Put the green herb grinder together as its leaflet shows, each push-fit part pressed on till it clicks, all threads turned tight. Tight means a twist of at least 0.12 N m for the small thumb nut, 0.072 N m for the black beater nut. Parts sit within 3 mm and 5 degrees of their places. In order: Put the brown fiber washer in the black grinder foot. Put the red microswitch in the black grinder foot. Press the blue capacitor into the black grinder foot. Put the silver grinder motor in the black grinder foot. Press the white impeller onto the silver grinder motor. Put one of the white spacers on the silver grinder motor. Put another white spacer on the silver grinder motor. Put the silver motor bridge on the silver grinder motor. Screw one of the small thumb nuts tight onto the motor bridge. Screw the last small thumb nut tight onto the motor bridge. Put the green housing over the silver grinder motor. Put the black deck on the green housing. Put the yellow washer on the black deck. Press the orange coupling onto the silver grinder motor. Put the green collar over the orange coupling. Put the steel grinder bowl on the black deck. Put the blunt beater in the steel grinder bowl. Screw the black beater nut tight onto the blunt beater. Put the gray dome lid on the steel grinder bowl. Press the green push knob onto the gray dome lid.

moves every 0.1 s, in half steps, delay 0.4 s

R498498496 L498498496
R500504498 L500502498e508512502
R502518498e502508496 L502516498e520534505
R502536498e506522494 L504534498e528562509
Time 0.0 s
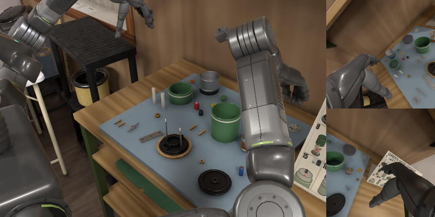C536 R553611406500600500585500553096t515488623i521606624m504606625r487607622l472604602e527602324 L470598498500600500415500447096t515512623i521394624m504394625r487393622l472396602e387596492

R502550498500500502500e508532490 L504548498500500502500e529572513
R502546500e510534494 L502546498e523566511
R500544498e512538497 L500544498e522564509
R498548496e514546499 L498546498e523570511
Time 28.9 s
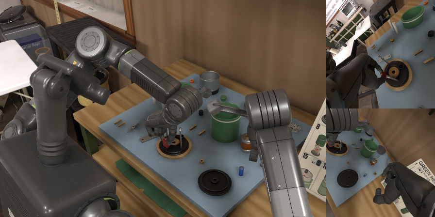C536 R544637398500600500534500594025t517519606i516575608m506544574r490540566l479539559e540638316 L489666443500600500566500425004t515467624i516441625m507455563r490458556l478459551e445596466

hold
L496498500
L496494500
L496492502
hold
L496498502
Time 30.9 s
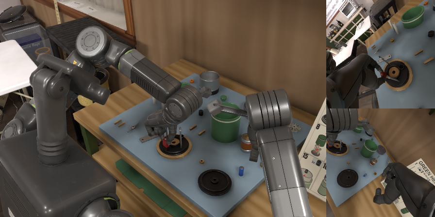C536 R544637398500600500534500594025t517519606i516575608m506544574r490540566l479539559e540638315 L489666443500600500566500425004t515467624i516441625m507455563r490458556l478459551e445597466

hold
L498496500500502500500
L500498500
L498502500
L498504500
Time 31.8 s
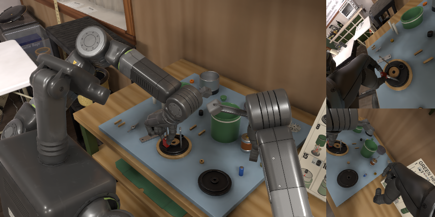C536 R544637398500600500534500594025t517519606i516575608m506544574r490540566l479539559e540638315 L489666443500600500566500425004t515467624i516441625m507455563r490458556l478459551e445597466

hold
L496498500
hold
hold
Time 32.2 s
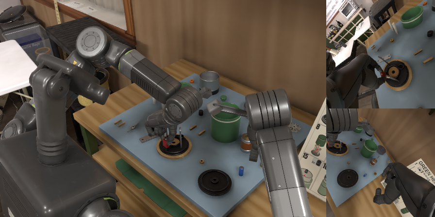C536 R544637398500600500534500594025t517519606i516575608m506544574r490540566l479539559e540638315 L489666443500600500566500425004t515467624i516441625m507455563r490458556l478459551e445597466

hold
hold
L498496500
L498494500
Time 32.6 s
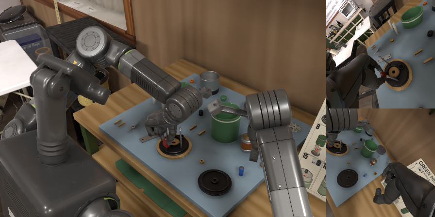C536 R544637398500600500534500594025t517519606i516575608m506544574r490540566l479539559e540638315 L489666443500600500566500425004t515467624i516441625m507455563r490458556l478459551e445597466

hold
L496496502
L496500502
L496502502
L498504500
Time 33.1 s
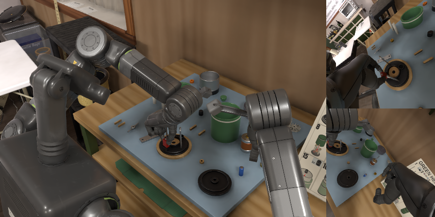C536 R544637398500600500534500594025t517519606i516575608m506544574r490540566l479539559e540638315 L489665443500600500566500425005t515467624i516441625m507455563r490458556l478459551e445597466

L498504500
L498504500
L498506500
L498498500
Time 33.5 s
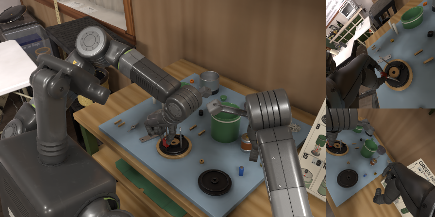C536 R544637398500600500534500594025t517519606i516575608m506544574r490540566l479539559e540638315 L489666443500600500566500425005t515467624i516441625m507455563r490458556l478459551e445597466

hold
hold
hold
hold
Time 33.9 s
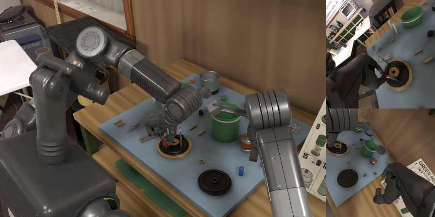C536 R544637398500600500534500594025t517519606i516575608m506544574r490540566l479539559e540638315 L489666443500600501566500425005t515467624i516441625m507455563r490458556l478459551e445597466

hold
L496498502
L496496502
L496494500500498498500
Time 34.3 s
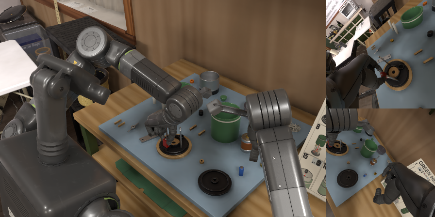C536 R544637398500600500534500594025t517519606i516575608m506544574r490540566l479539559e540638316 L489666443500600501566500425005t515467624i516441625m507455563r490458556l478459551e445597466

hold
L496496498500498500500
L498500500
L498504500e502498494
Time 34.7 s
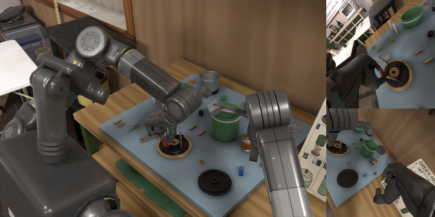C536 R544637398500600500534500594025t517519606i516575608m506544574r490540566l479539559e540638315 L489665443500600501566500425005t515467624i516441625m507455563r490458556l478459551e445597466

Le500496494
L496502500
L496504500
L498506500
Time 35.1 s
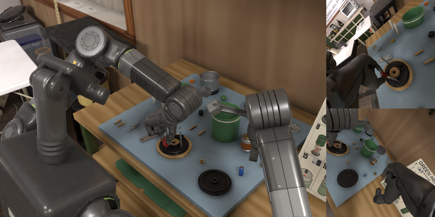C536 R544637398500600500534500594025t517519606i516575608m506544574r490540566l479539559e540638315 L489666443500600501567500426005t515467624i516441625m507455563r490458556l478459551e445597466

L498498500
hold
hold
hold
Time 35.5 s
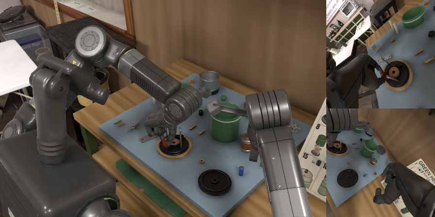C536 R544637398500600500534500594025t517519606i516575608m506544574r490540566l479539559e540638315 L489666443500600501567500426005t515468624i516441625m507455563r490458556l478459551e445596465

hold
hold
L496498500
L496496500
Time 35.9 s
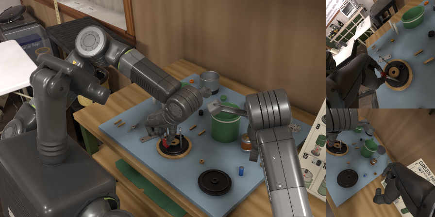C536 R544637398500600500534500594025t517519606i516575608m506544574r490540566l479539559e540638316 L489666443500600501567500426005t515468624i516441625m507455563r490458556l478459551e445596465

L496494500
L498494500
hold
L498500500
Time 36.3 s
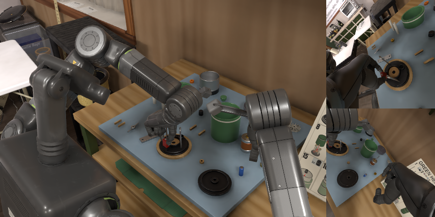C536 R544637398500600500534500594025t517519606i516575608m506544574r490540566l479539559e540638315 L489666443500600501567500426005t515468624i516441625m507455563r490458556l478459551e445596465

L498502500
L498504500
L498504500
L498504500
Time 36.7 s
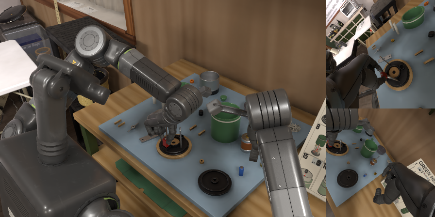C536 R544637398500600500534500594025t517519606i516575608m506544574r490540566l479539559e540638315 L489665443500600501567500426005t515468624i516441625m507455563r490458556l478459551e445596465

L496504500
L496504500
L498504500
hold
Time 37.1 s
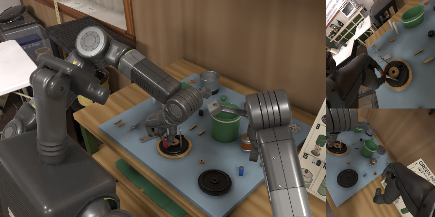C536 R544637398500600500534500594025t517519606i516575608m506544574r490540566l479539559e540638315 L489666443500600501567500426005t515467624i516441625m507455563r490458556l478459551e445596465

hold
hold
hold
L496502500
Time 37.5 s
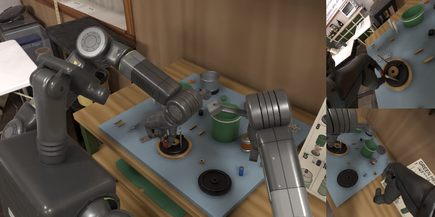C536 R544637398500600500534500594025t517519606i516575608m506544574r490540566l479539559e540638315 L489667443500600501567500426005t515467624i516441625m507455563r490458556l478459551e445597465

L496504500
L498506502e502498494
L498510502
L498512500
L498514500
L498516502
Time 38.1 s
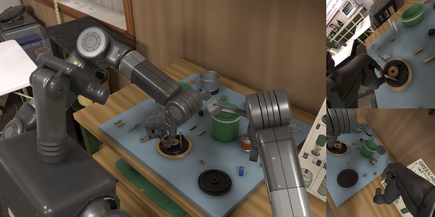C536 R544637398500600500534500594025t517519606i516575608m506544574r490540566l479539559e540638315 L489668443500600501567500426005t515467624i516441625m507455563r490458556l478459551e445597466

L498520502e504504498
L498522500e506502492
L498522500
L498524500
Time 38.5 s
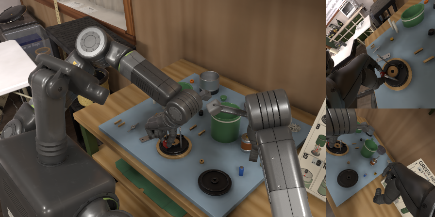C536 R544637398500600500534500594025t517519606i516575608m506544574r490540566l479539559e540638315 L489668443501600501567500426004t515467624i516441625m507455563r490458556l478459551e445596465

L500500502500500500500
L498496500
hold
R496496500 L496498500
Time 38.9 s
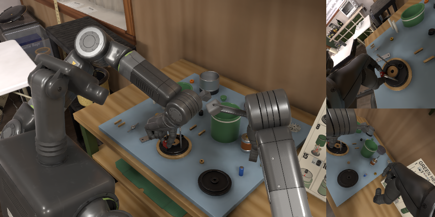C536 R544637398500600500534500594025t517519606i516575608m506544574r490540566l479539559e540638315 L489669443501600501567500426004t515467624i516441625m507455563r490458556l478459551e445596464

hold
hold
Lt503473489i505526487
L496500500498502500500t501489497i502511497
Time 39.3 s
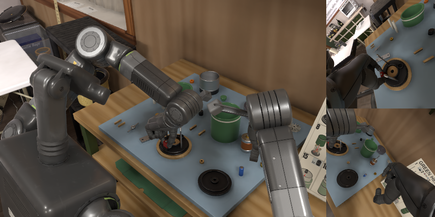C536 R544637398500600500534500594025t517519606i516575608m506544574r490540566l479539559e540638316 L489668443501600501567500426005t515468624i516441625m507455563r490458556l478459551e445595464

Lt500501500i500499500
Lt500501500
Lt500501500i500499500
Lt500501500i500498500
Lt500503500i500497500
Lt500503499i499497499
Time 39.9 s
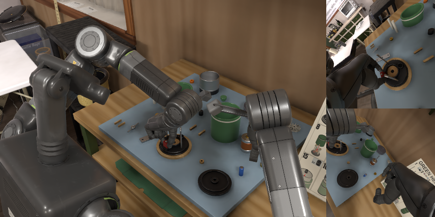C536 R544637398500600500534500594025t517519606i516575608m506544574r490540566l479539559e540638315 L489668443501600500566500425007t516469624i516440625m507455563r490458556l478459551e445595464

Lt500501500i499498500m500500502r500501502l500501501
Lm500502504r500500504l500501503
Lm500503505r500501503
Li500499500m499501506r500501506l501501506
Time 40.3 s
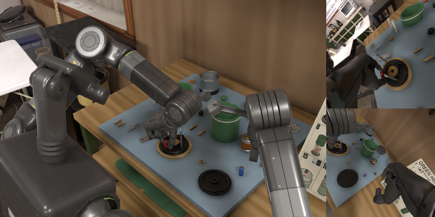C536 R544637398500600500534500594025t517519606i516575608m506544574r490540566l479539559e540638315 L489669443501600500566500425012t515472624i516437625m507455563r490458556l478459551e445595464

Lt500499500
Lm500500504r500501505l500500503
Rt500500501i500500502 Lm500500502r500500502l500500502
Rt501496507i499506509 Li500501500m500500502r500500502
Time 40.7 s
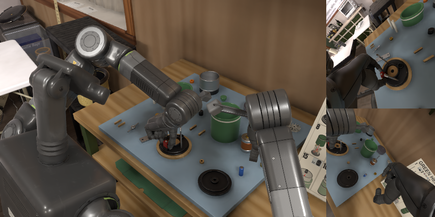C536 R544637398500600500534500594025t517519606i516575608m506544574r490540566l479539559e540638315 L489669443501600500566500425011t515472624i515435625m507458568r490459561l478460555e445595464

Rt501487515i498517516 Lm500499502r500500501
Rt500476515i499522513
Rt501475508i501521505 Lm500499502
Rt499484502i501513500
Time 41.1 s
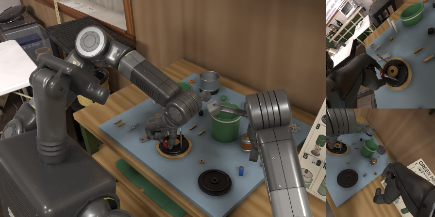C536 R544637398500600500534500594026t517519607i516575609m506544574r490540566l479539559e540638315 L489669443501600500566500425011t515472624i515434625m506458572r490460565l478461559e445595464

Rt498492499
hold
hold
R496502504500504500500t499509501i500496501 L498476500e500504506
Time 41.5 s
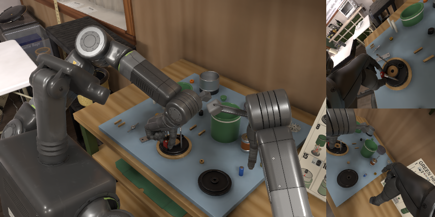C536 R544638398500600500534500594065t518493624i515603624m506544574r490540566l479539559e540638315 L489669443501600500566500425011t515472624i515435625m506457574r490460566l478461559e445595464

R496508508500506500500t500515502i500490502 L498454500e498504510
R495514514500508500500t500516501i500488501 L496442502500508500500e493502514
R495516516500510500500t500513500i500493499 L494446504500518500500e484484503
R495518516500512500500t500512500i500496498 L492452508500528500500e472466493
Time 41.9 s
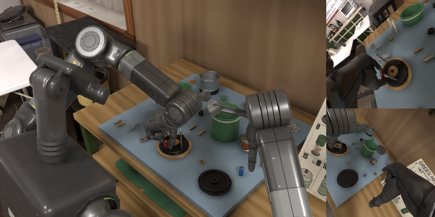C536 R544638398500600500534500594071t516489623i515605624m506544574r490540566l479539559e540638315 L489668443500600500566500425011t515472624i515435625m506456574r490460566l478461559e445595464

R495520518500512498500t500513500i500494499 L489458511500536500500e461456488
R495524522500512498500t500512500i500489500 L485464519500540500500e454458494
R495526524500514500500t500510500i500488500 L481468525500540500500e448462503
R495526526500516500500t500508500i500488500 L478470531500538500500e447472517
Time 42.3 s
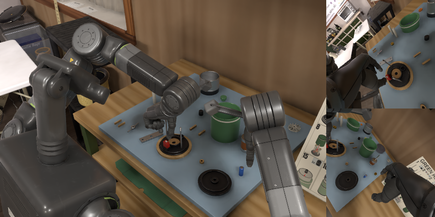C536 R544641401499600500540500592044t515508624i515590626m506544574r490540566l479539559e541639316 L489658444501600500560500420011t515472624i515435625m506456574r490460566l478461559e443595467

R495526526500516500500t500508500i500488500 L474474535500538500500
R495528526500514500500t500502500i500489500 L472476539500538500500
R495528526500514500500t500503500i500495500 L468478544500538500500
R495526524500516498500t500504499i500495499 L468478548500540500500
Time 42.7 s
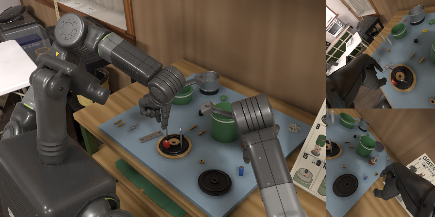C536 R543646405500600500549500587024t515522625i515578625m506544574r490540566l479539559e542640318 L486651448500600500536500407011t515472624i515435625m506456574r490460566l478461559e433586466

R495524522500516498500t501520494i502482494m500500497r500500498l500500498 L466480550500540500500
R495524520500516500500t500504499i500495499m500499500r499500500l501500500 L461484552500538500500
R497524516500516500500t501512496i502488496m500500498r500500498l500500499 L459484554500538500500
R497520514500514498500t499490503i498510503m500500501r500500501l500500501 L459486556500538498500
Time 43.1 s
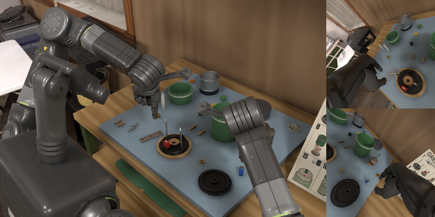C536 R543652410499600500557500582013t515527625i515567626m506544574r490540566l479539559e543641322 L481646456500600500510500401011t515472624i515435625m506456574r490460566l478461559e422584474

R495518512500514498500m500500501 L459486560500538500500
R496516510500514500500 L459488560500538500500
R498516506500514500500r500500501 L459488562500538500500
R498514502500510500500i500501500 L457488560502538500500
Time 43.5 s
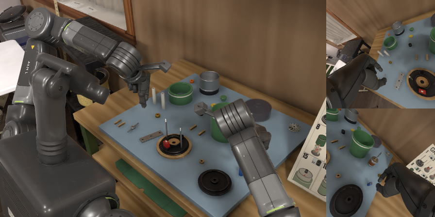C536 R543658414500600500566500575000t516539621i517554622m506544573r490540564l479539559e544642326 L474643467500600499482499402011t515472624i515435625m506456574r490460566l478461559e406588486

R498514500500506500500 L457488562502540500500
R498512500 L457486560500540500500
R498512500 L459486560500540500500
R498510498 L461486558500538500500
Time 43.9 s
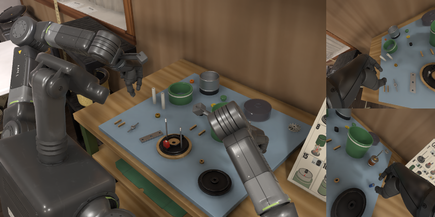C536 R542662416500600500574500568010t515529624i515565625m506544574r490540566l478539559e545644329 L465641481500600499454499411011t515472624i515435625m506456574r490460566l478461559e384600497

R498506498 L461486554500538500500
R500502498 L463484552500538500500
L466484548502538500500e454536496
L474486537502530500500
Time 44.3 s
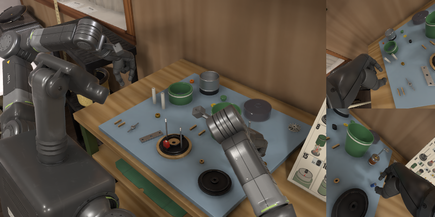C536 R542665416500600500574500567011t515528624i515565625m506544574r490540566l478539559e545645328 L456638493500600499431499427011t515472624i515435625m506456574r490460566l478461559e368613501

L483488523502520500500
L492492510500510500500
L496496502500504500500
hold
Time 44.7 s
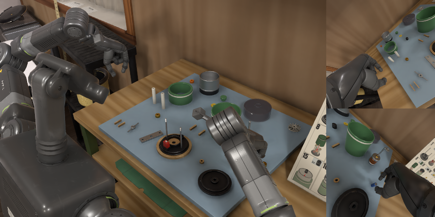C536 R542665416500600500574500567011t515528624i515565625m506544574r490540566l478539559e544645328 L450636502500600499417500445011t515472624i515435625m506456574r490460566l478461559e360620501

hold
hold
hold
L500498496
